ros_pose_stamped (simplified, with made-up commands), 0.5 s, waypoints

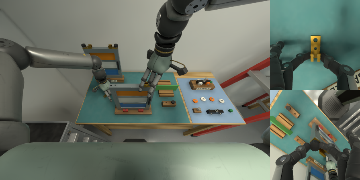R 395 -92 330, -2 0 -100, -75 66 2, 19, tips 0 -20 145, 23 78 145, 0 17 146, -23 78 145. L 539 224 17, 0 0 -100, 75 66 0, 16, tips 0 19 144, 23 -77 145, 0 -15 145, -23 -87 141. Base. Head 0 55. Camera 126 0 647, 57 0 -82, 0 -100 0
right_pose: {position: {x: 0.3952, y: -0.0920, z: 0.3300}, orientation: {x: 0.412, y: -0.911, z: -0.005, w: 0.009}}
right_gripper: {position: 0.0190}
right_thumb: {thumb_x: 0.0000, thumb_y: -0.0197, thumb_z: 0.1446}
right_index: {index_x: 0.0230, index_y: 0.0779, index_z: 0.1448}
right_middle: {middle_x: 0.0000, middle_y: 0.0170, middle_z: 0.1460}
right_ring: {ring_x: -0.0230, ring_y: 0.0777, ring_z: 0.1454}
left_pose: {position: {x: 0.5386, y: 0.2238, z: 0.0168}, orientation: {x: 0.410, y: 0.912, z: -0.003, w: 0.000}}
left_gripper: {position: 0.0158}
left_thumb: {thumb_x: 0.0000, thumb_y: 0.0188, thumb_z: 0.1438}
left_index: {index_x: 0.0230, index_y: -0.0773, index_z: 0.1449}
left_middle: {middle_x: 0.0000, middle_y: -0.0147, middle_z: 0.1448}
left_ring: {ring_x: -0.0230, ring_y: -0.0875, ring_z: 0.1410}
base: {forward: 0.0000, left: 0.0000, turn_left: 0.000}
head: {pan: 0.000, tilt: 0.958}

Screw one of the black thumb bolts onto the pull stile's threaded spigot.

right_pose: {position: {x: 0.3959, y: -0.0893, z: 0.3293}, orientation: {x: -0.158, y: -0.987, z: -0.010, w: 0.001}}
right_gripper: {position: 0.0038}
right_thumb: {thumb_x: 0.0000, thumb_y: -0.0077, thumb_z: 0.1404}
right_index: {index_x: 0.0230, index_y: 0.0785, index_z: 0.1446}
right_middle: {middle_x: 0.0000, middle_y: -0.0022, middle_z: 0.1379}
right_ring: {ring_x: -0.0230, ring_y: 0.0782, ring_z: 0.1451}
left_pose: {position: {x: 0.5387, y: 0.2240, z: 0.0158}, orientation: {x: 0.410, y: 0.912, z: -0.004, w: 0.000}}
left_gripper: {position: 0.0012}
left_thumb: {thumb_x: 0.0000, thumb_y: 0.0003, thumb_z: 0.1359}
left_index: {index_x: 0.0230, index_y: -0.0774, index_z: 0.1448}
left_middle: {middle_x: 0.0000, middle_y: 0.0123, middle_z: 0.1308}
left_ring: {ring_x: -0.0230, ring_y: -0.0874, ring_z: 0.1410}
base: {forward: 0.0001, left: 0.0000, turn_left: 0.000}
